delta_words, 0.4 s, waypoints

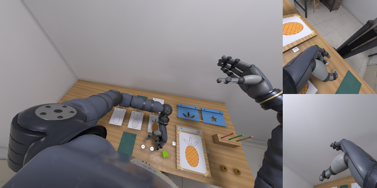R 297 214 285, -88 4 48, 47 -15 87, 96, tips 15 -12 123, 21 106 124, 4 106 125, -13 107 122, -28 104 102. L 65 634 119, -73 58 -37, -63 -35 69, 39, tips 15 -10 125, 14 -84 126, 6 -44 74, -10 -40 66, -21 -39 59. Base. Camera 719, 0 79 62, 100 0 0

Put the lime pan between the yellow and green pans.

R right 0 L right 79 down 34 near 41 tipnear 9 cw 20 tipright 20 open 1t499500500i500500500m500500500l500500500 B500500500
